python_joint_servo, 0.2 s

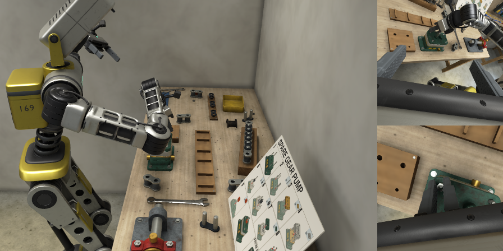R joints 68 15 -76 107 -129 96 69, 428 21 115, 35 10 -93, 27 -96 0, 12. L joints -23 50 85 143 -47 92 14, 220 272 349, 54 -70 -47, -59 -71 37, 110. Torso joints 421. Base. Camera 169 -1272 826, 23 85 -47, 97 -24 2
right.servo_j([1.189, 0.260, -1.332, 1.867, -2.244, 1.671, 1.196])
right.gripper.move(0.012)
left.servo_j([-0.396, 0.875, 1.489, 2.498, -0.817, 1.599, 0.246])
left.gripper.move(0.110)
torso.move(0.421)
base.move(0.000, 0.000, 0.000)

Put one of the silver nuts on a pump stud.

right.servo_j([1.183, 0.262, -1.338, 1.865, -2.253, 1.663, 1.196])
right.gripper.move(0.000)
